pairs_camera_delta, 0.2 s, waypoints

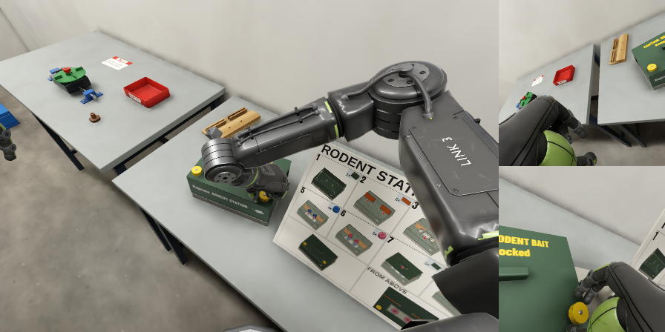R 40 71 610, 0 64 76, 90 -33 28, 34, tips 14 21 124, 24 71 125, 6 70 124, -10 40 59, -21 39 53. L -404 -7 389, -1 65 76, -15 75 -65, 11, tips 15 -29 124, 15 -65 126, 6 -44 74, -10 -40 66, -21 -39 59. Base. Camera 625, 0 -65 -76

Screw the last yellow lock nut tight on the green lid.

R: position x=+0 y=-2 z=-3 rotation rx=+0.0 ry=-0.9 rz=-1.2 grip=+2 thumb thumb_x=+1 thumb_y=+0 thumb_z=+0 index index_x=+0 index_y=+1 index_z=+0 middle middle_x=+0 middle_y=+1 middle_z=+1 ring ring_x=+0 ring_y=+0 ring_z=+4 little little_x=+0 little_y=+0 little_z=+7 | L: position x=+0 y=+0 z=-1 rotation rx=+0.1 ry=+0.0 rz=+0.0 grip=-1 thumb thumb_x=+0 thumb_y=+0 thumb_z=+0 index index_x=+0 index_y=+0 index_z=+0 middle middle_x=+0 middle_y=+0 middle_z=+0 ring ring_x=+0 ring_y=+0 ring_z=+0 little little_x=+1 little_y=+0 little_z=-1 | base forward=+0 left=+0 turn_left=+0.0
